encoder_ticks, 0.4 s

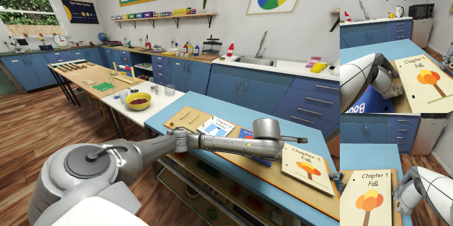R joints 70 77 -79 89 -91 42 -117, 680 -313 25, 0 50 -87, 91 -36 -21, 0, tips 22 48 87, 19 50 134, 6 47 81, -11 36 72. L joints 57 14 -53 96 24 -75 89, 681 -145 25, 2 -50 -87, -100 -5 0, 18, tips 15 -27 134, 16 -75 135, 7 -47 80, -10 -35 73. Torso joints 574. Base. Camera 124 52 488, 63 50 -59, 62 -78 0
2847,2924,1155,3060,1011,2520,718,0,22,48,87,19,50,134,6,47,81,-11,36,72,2692,2206,1446,3138,2326,1189,3060,18,15,-27,134,16,-75,135,7,-47,80,-10,-35,73,574,0,0,2048

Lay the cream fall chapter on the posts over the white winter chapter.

2850,2919,1154,3063,1002,2523,730,0,23,48,86,19,51,134,6,47,81,-11,36,72,2696,2197,1443,3126,2321,1192,3062,18,14,-26,134,16,-75,135,7,-47,80,-10,-35,73,574,0,0,2048
